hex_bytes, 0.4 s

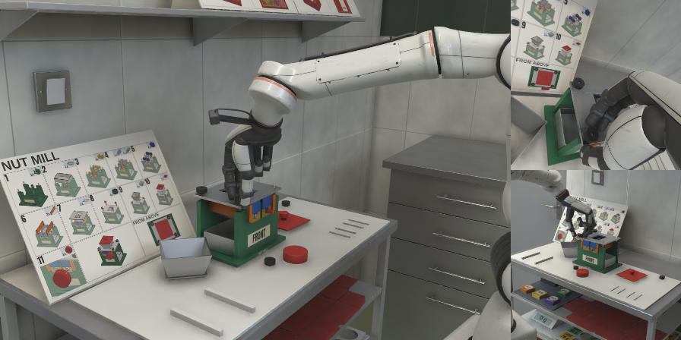R -26 360 1077, -2 100 4, -30 -4 95, 32, tips 21 40 176, 34 92 178, 9 94 178, -14 57 94, -30 56 85. Base. Camera 530, 0 27 96, 100 -2 0

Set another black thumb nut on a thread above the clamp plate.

8018087BB8048285C8C628008008008008008008077E4807800800800800800800800800800
